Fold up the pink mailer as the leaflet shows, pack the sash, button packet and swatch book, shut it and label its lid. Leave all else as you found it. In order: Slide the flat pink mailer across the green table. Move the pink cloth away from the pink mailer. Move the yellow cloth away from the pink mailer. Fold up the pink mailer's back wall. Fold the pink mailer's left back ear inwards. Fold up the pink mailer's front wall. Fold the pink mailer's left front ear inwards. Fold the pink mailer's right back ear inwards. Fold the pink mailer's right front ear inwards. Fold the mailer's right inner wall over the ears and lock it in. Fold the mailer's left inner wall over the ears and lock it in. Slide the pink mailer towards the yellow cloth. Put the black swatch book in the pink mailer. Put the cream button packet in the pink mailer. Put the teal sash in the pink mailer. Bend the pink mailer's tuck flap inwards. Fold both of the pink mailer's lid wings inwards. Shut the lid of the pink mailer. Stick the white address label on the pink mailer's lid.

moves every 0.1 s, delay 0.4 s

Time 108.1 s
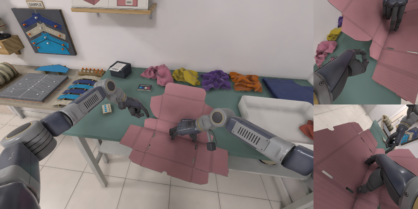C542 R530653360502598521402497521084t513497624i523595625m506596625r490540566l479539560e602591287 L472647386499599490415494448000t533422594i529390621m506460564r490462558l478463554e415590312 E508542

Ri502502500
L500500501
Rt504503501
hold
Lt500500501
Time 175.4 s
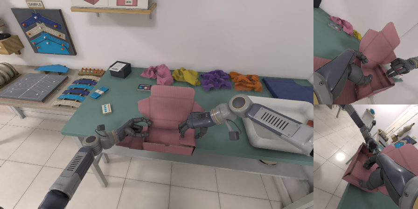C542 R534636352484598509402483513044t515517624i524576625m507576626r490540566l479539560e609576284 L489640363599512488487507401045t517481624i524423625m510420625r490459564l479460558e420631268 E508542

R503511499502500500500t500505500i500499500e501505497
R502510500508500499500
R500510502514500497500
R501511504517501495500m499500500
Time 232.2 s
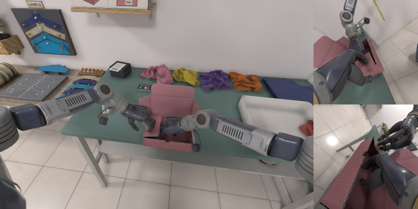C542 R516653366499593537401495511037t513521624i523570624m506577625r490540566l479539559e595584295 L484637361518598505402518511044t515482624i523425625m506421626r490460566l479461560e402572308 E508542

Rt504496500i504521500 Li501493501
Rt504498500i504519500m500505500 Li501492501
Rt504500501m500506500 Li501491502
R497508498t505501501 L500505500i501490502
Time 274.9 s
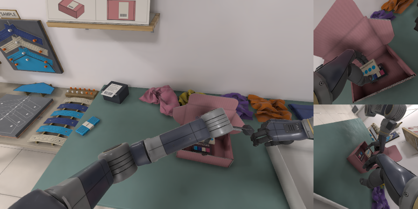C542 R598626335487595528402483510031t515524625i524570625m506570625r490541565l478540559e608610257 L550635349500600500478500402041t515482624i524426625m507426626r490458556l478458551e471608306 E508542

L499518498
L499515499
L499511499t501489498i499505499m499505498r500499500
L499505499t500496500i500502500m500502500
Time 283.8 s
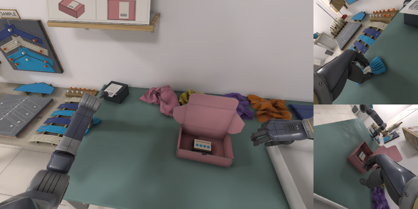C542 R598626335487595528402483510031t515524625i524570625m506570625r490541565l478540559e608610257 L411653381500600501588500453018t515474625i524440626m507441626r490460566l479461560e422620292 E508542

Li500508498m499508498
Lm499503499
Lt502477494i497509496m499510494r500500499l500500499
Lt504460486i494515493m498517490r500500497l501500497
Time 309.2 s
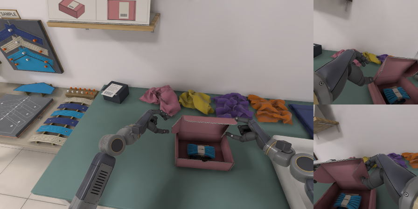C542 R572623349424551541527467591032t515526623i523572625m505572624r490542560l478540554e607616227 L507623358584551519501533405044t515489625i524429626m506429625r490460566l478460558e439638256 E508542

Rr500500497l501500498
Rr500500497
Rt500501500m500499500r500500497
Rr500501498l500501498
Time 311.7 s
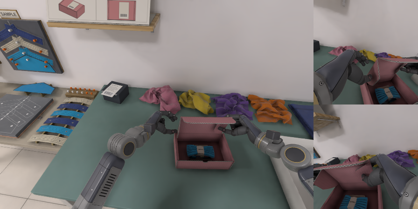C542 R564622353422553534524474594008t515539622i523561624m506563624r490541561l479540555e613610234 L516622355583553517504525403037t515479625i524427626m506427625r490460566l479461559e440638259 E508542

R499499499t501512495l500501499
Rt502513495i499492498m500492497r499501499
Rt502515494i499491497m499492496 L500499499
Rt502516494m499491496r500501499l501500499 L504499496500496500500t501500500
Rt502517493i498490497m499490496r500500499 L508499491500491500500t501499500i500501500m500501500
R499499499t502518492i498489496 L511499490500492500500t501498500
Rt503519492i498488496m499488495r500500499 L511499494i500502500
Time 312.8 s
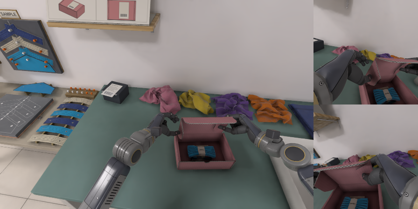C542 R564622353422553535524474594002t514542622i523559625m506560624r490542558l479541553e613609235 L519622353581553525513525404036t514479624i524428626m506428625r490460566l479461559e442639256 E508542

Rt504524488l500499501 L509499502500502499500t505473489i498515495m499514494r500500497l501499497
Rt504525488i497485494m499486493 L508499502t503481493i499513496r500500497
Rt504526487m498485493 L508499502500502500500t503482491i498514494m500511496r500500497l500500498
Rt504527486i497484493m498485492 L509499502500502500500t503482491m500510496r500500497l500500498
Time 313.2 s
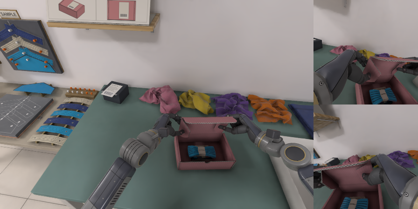C542 R564622353422553535524474594002t514542622i523558625m506559624r490543557l478542552e613609235 L524622352581553524512525404020t513469623i523435625m506434624r490460564l479461558e442638259 E508542

L508499501501503500500t504477488i498518493m500515495l500500498
Rt505528485i498482492m499483491l501500499 L508499500r500499497l500499498
L508499500500503499500t504477488i499519493m499516494l500499498
Rt506529484i496482492m500482491l500501499 L509500499t504475487i498519492m498516492r500499498
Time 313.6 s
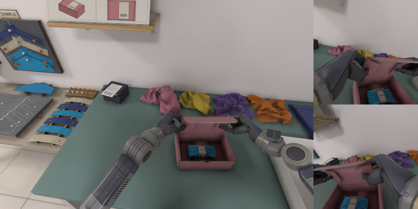C542 R565622353423553535525474593002t514542622i523558625m507559624r490543557l478541552e613609235 L527622354582553523510525404000t515456619i522442623m505441621r490460561l479460555e442637263 E508542

Rt508530483i496481491m502482490r500500499 L508500499500503500500r500499498l500499499e496497512
R490501498500498500500 L508500499500504500500
Rt508531482i497479490m498481489 L507501499
Lt508474486r499498499l500499499
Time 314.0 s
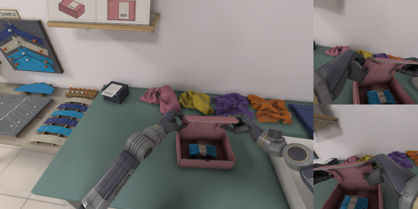C542 R566622353423553536525474593001t513542622i524558625m503559624r490543557l479541552e613609234 L528622356582553521508526404000t514456619i523443623m506443623r490459558l479460552e441637267 E508542

hold
hold
Rt508531482
R489500499
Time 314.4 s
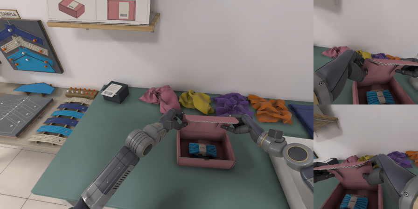C542 R566622353423553536525474593001t514543622i527558625m508559624r490543556l478542551e613609234 L529621357583553519505526404000t510457620i520444623m500443623r490459556l478459551e439636270 E508542

hold
Lt508475487m505516491
Rt508528485i495481491 Lt507477489
R493500499t504513495i498491497m497492497 L504501497t503489496i501508497m503508496
R497500499t500499500i501500500m500501500 L500500498t500501500i500499500m500499500
R502501500t501498500i503502500m501502500 L495501499t500501500i500498500m500498500
R505501501499498500500t501500500i501500500m501499500 L490502500499499500500t500499500i499500500m500501500
R508500500t500500499i501500500m501500500 L487502500t500500499i499500500m500500499
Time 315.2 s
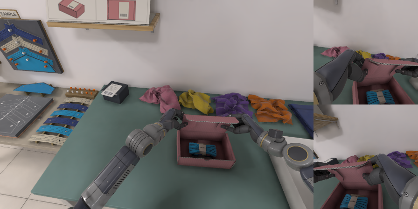C542 R566622353423553536525474593001t513543622i523558625m510559624r490543556l478542551e613609234 L529621357583553519505526404000t510457620i520444623m500443623r490457556l478458551e439635270 E508542

R509500497t500499500i501502500m500502500 L488500499t501503500i500498500m500499500r500501501l500501501
R511499495t500487501i500511500m500511500r500499502l501498502 L487500498t502513502i501491501m501490501r500501502
R514499495t501490502i499507500m499507500r500497504l500499502 L485500498t504513504i503492501m502494502r500502506l500502503
R518500495t502482501i499512499m497511500r500498506l501497504e500499497 L487499498t503515503i503489501m504491502r500502506l501502506
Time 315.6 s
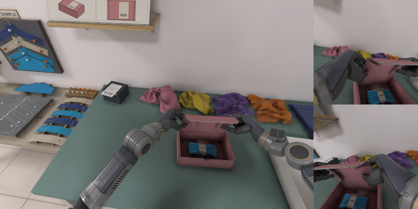C542 R567622354422553533523475594006t513540622i524560625m510561624r490543556l478542551e612610235 L528622357583553518505525403004t510460621i520441624m500440623r490457556l478458551e439636269 E508542

R521500495t502489501i499505500m497504501r500500504l500499505e501498497 L490500498i503494500m503495501r500501503l501501504
R523500495501500500500t501494500i499503500m497502500r500500503l500500503e499501497 L487501498t501506501m503495501r501502503
R524500494502500500500r500500502l500500503 L479501498502500500500m503497500r500501503l500500502
R517500495t500501500m499499500r500500502 L482500498r500501503
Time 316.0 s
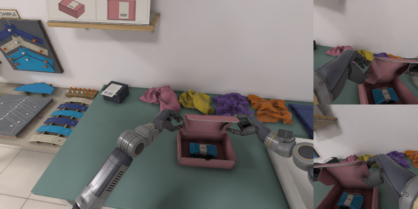C542 R573622352422553533523475594023t513531623i525568625m510569625r490542558l478540553e612611234 L522622357583553518506525403020t512469622i521434625m501434624r490458558l478459552e438637265 E508542

Ri500499500r500500502l501499502 L492500498t501500500
Rr500500502 Lr500499501l501500502
Rl501500501 Lr500499501
Lr500499501
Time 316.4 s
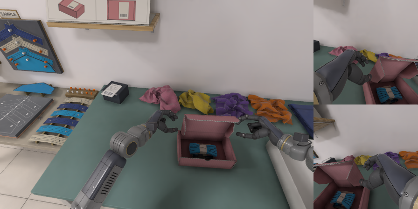C542 R583623350422553534523474594036t515521624i524573625m507572625r490541563l478540557e611611232 L516622356583553519506526404035t514478624i523428625m505429625r490461563l478460556e438637260 E508542

Rr500500501 Ll500501501
hold
Re492509503
Re485517505
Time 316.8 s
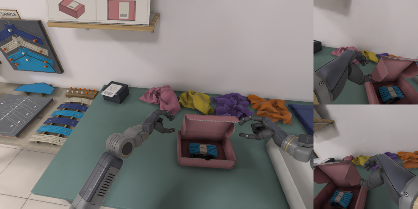C542 R585623350422553534523473594035t515522624i524572625m506572625r490541565l479539559e611612232 L514623356583553519506526404035t515478624i523428625m506428625r490460565l479460559e438638259 E508542

Re483518506
Re484516506
R499499499
hold
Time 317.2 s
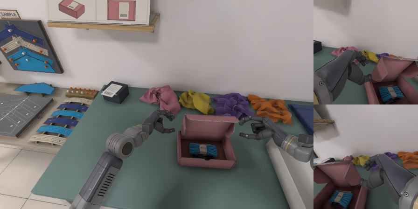C542 R585623350422553534523473594035t515522624i524572625m506572625r490541566l479539559e609613232 L514623356583553519506526404035t515478624i523428625m506428625r490460566l478461560e438638259 E508542

L499499499
hold
hold
R498477495496500490500t500499500i500501500m500501500 L497498510506511505500t500503500i500497500m500497500
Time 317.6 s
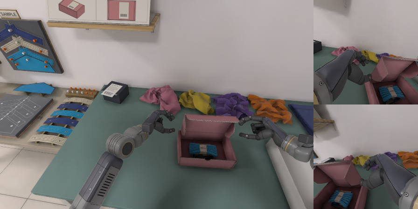C542 R585623350422553534523473594035t515522624i524572625m506572625r490541566l479539559e603620234 L514623356583553519506526404035t515478624i523428625m506428625r490460566l478461560e438638259 E508542

R495455491492499481500 L495497520512521511500
R487449492490499477500 L493497524514524513500t500503500
R476453495490499477500 L495498522513525513500
R466459499490499477500 L501499519513525513500
R459467504489500477500e520430546 L508500515514524513500
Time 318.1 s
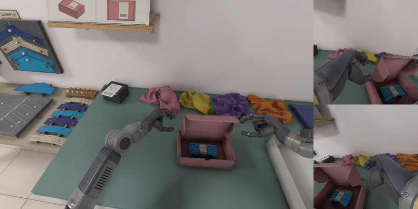C542 R585616349428562531520475595036t515521624i524572625m506572625r490541566l479539559e606616234 L513622359581556513493532406037t515479624i523427625m506427625r490460566l478461560e435637263 E508542

R453480510489500478500e506432559 L514501512514524513500
R450490514490499478500e491440566 L518503509514524513500
R449495516491499478500e475448571 L521505507514524513500
R452497514491500480500e465457566 L523505505514524513500
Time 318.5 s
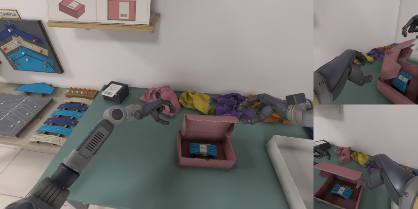C542 R575598347455587518511485598037t515521624i524573625m506573625r490541566l479539559e623590241 L513623368570571497452544424041t515481624i523425625m506425625r490460566l478461560e422623287 E508542

R470504507495500488500e474478540 L528508503514525513500
R489512501e491497512 L532513501512523512500
R500516498e500508501 L538519495508516509500
R502516497 L541526490503509505500
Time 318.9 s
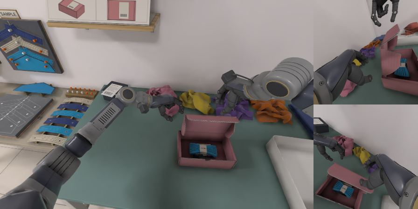C542 R554595353487599504508497600037t515521624i524573625m506573625r490541566l479539559e620563269 L521626371552585490421543457041t515481624i523425625m506425625r490460566l478461560e427611304 E508542

R500515494 L540530489499503502500
R498514489 L536531488497500501500
R497513486 L521524486496500500500
R498515484 L505515487496499500500
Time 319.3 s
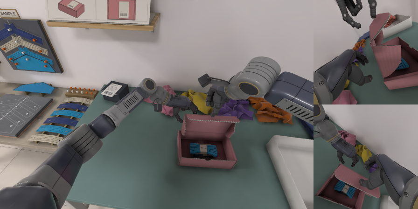C542 R550600354493600501508500600037t515521624i524573625m506573625r490541566l479539559e613558279 L536633371535593490406534489041t515481624i523425625m506425625r490460566l478461560e444599315 E508542

R498522478503500499500 L498507492497499500500
R497528473506500499500e509516484
R498526476512501499500t500499501e510520481
R499521482517501499500e508527480 L499499499
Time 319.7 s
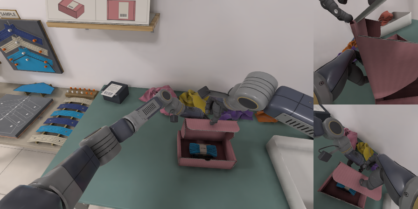C542 R549606349493600501508500600037t515521624i524573625m506573625r490541566l479539559e615562277 L548645366533593484406532489041t515481624i523425625m506425625r490460566l478461560e458600314 E508542

R499521488516501499500e505528483
R498522492512501499500t500502500
R498522496
R498521498503500500500t501505499
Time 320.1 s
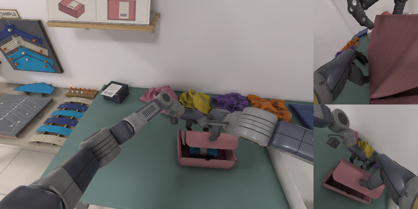C542 R549617340495599514508486599039t515518625i524573625m506573625r490541566l479539559e619569271 L548646365533593483406531488041t515481624i523425625m506425625r490460566l478461560e458601314 E508542

R500518498505500500500
R500514496507501499500t502507499 Lt503501500
R499508497505501499500t502508499
Rt502508499 Lt504501500
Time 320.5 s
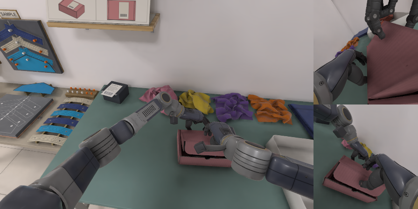C542 R549626337496596528509472596042t514516625i524573625m506573625r490541566l479539559e620580265 L548646365533593483406531488041t513481624i523425625m506425625r490460566l478461560e458601314 E508542

R500501502501500500500t502508500 Lt505501501
Rt502508500 Li501500501
Rt503509500 Lt506501501
hold
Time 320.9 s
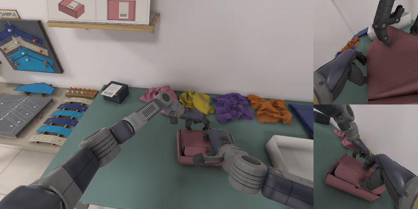C542 R548630336496594534509466594040t514517624i524573625m506573625r490541566l479539559e620587261 L548646365533593483406531488041t513481624i523425625m506425625r490460566l478461560e458601314 E508542

Rt503509499
Lt506500500
hold
Rt503508499 Lt506500500i500500499
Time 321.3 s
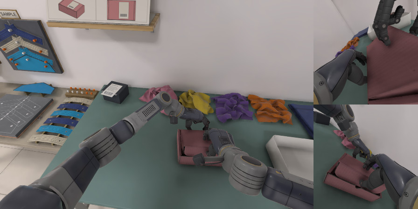C542 R549630336496594534509466594039t514519625i524573625m506573625r490541566l479539559e620587260 L548646365533593483406531488041t513482624i524425626m506425625r490460566l478461560e458601314 E508542

Lt507501500
R500502500503500499500
R501505497509499499500e500512486
R502507495512499499500e500516480
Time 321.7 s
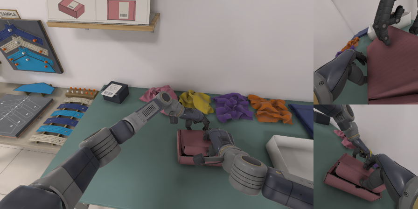C542 R549630336496594534509466594038t515520624i524573625m506573625r490541566l479539559e620587260 L548646365533593483406531488041t514481624i524425626m506425625r490460566l478461560e458601314 E508542

R501507494509500499500 Lt507501501
R500507495503500500500
R499507497497500500500t501504499
R499506498492500499500t500501500i500502500m500501500
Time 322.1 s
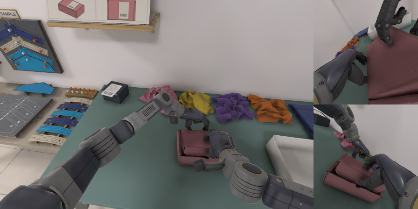C542 R549632335496591542508459591036t516522624i524573625m506573625r490541566l479539559e620589257 L548646365533593483406531488041t514481624i524425625m506425625r490460566l478461560e458601314 E508542

R498505496487500498500t500501500 Lt506500500
R498505494482499498500
R499504497479499499500t499500500
R500504500479499500500t499497500m500499500e498470526 Lt502499499
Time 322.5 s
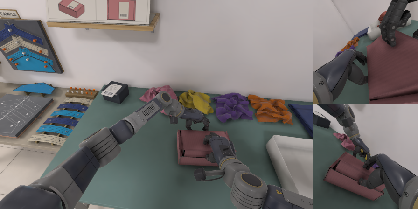C542 R549634333496590543508457590037t517522624i524573625m506575625r490541566l479539559e620593253 L548646365533593483406531488042t515482625i524425625m506425625r490460566l478461560e458601314 E508542

R499504500481499501500t499496500 Lt500498499
R499504500486500501500 Lt499498499
R499504499m500498500 Lt498499500
R499504498498500500500 Lt497500500
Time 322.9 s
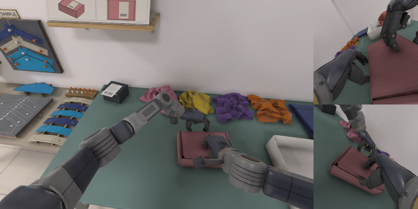C542 R549636331498598517506483598038t516523624i524575625m506576625r490541566l479539559e620584262 L548646365533593483406531488042t519483625i524425625m506425625r490460566l478461560e458601314 E508542

Lt497501500
Lt497501500
hold
Rm500498501
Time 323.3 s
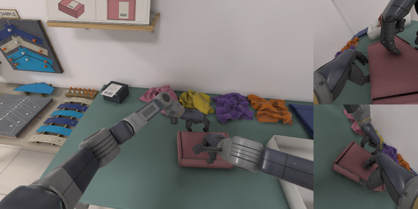C542 R549638331497600501506499600041t515519624i524575625m506576625r490541566l479539559e619577268 L548646364533593483406531488041t518481624i524425625m506425625r490460566l478461560e458601314 E508542

R500497498499495500500t500502500m500499500 L493492502502499499500t500496500i500504500m500505500
R500486499499485500500t500513498i499494499m500494499r500500498l500500499 L479479509505496499500e473500502
R503479501500477500500t502526494i499488498m500489497r500500497l500500497 L465470512507493498500t500496500i500504500m500505500e457503499
R510481504501475500500t503532489i499484496m499485495 L457470505507490497500t500496500i500504500m500505500e449511491
R516487507501475500500t499491501i501503501m500502501r500500502l500500501 L455473498506488496500i500504500e449516483
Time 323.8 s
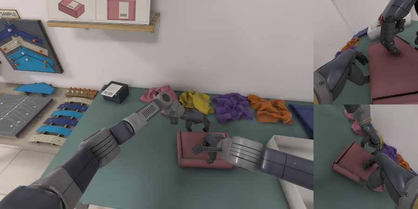C542 R549638331497600501504499600041t515519624i524575625m506576625r490541566l479539559e619577268 L548646365533593483406532488041t515482624i524425625m506425625r490460566l478461560e458601314 E508542

R520492509500476499500t498480505r500500502l500500502 L457474496505488495500t500497500e456515479
R522495510500477499500 L458476497504489495500t500499500i499500500e463512478
R523497511501477500500r500500501l500500501 L457480500505489496500t501489497i499505499m500506498r500500499l501499498e468511477
R524498511501476500500 L456485503505489496500t499500500i500499500m500501500r500500501l501500500e472512475
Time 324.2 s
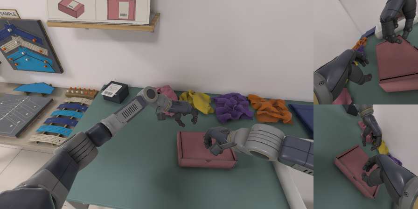C542 R552631332498600500471500596001t517546618i523562622m506563622r490540563l479539557e623566262 L533634369538593497409536479030t515477624i524430625m506432625r490460566l478461560e440604312 E508542

R524498510500475499500 L454491507505488496500t500490498i500505499m500505498r500500499l500500499e477513474
R524497511500474499500 L451495511505488496500t499504502i500499501m500496501r500500501l500500501
R524497511501474499500 L450498514505488496500t500495499i500503499m500501499r500500499l500500499
R525498511501474499500 L450500516505488496500t500505502i500498501m500496502r500500501l500500501
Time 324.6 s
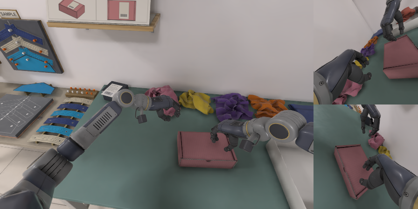C542 R563629337499600500440500580035t515522624i524572625m506572625r490540566l479539559e625560257 L514625369543589512417545467021t516471623i523434625m506436624r490460565l479461559e422611302 E508542

R526498511500474499500 L451500516505488495500t500503501m500498501e493511477
R526498512500474499500 L451500515505487495500e494510479
R525498512501474499500 L450500515506487496500e497509481
R524498511501476499500 L451501515506488496500e499508484
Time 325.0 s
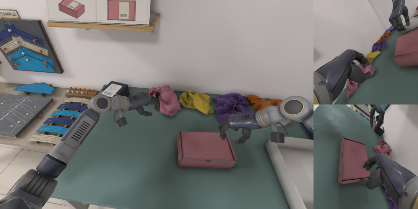C542 R574628342500600500414500551036t515521625i524572625m506572625r490540566l479539559e624571259 L492623375545585527428553456018t515469623i523436624m506436624r490460565l479461559e414617289 E508542

R515498506500485499500 L451500515505487496500
L452500515505487496500
L451500515506488496500
L452500514506488496500
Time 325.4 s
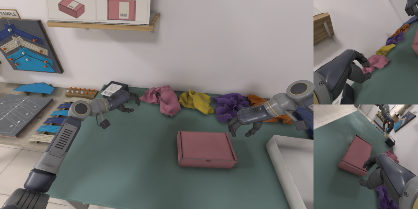C542 R585627348500600500401500514036t515521625i524572625m506572625r490540566l479539559e619573270 L470622383544579543441562448024t515473625i523433625m506433625r490460566l478461560e412622279 E508542

L452500515505487496500e500501498
L452501516505487495500e499499501
L453501517505487495500e501498505
L458504520505488496500e504497511
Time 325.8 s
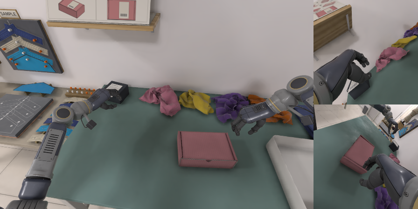C542 R588627349500600500400500505036t515521625i524572625m506572625r490540566l479539559e616572275 L448622391540572557456570443024t515473625i523433625m506433625r490460566l478461560e413625274 E508542

L475512529504491498500e507494522
L494518534502495499500e510491530
L503513522e508494521
L503504507501499500500e504498508
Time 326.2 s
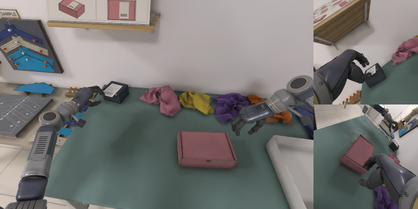C542 R588627349500600500400500506036t515521625i524572625m506572625r490540566l479539559e616572275 L427623399532564570473577442024t515473625i523433625m506433625r490460566l478461560e413625274 E508542

hold
hold
hold
hold
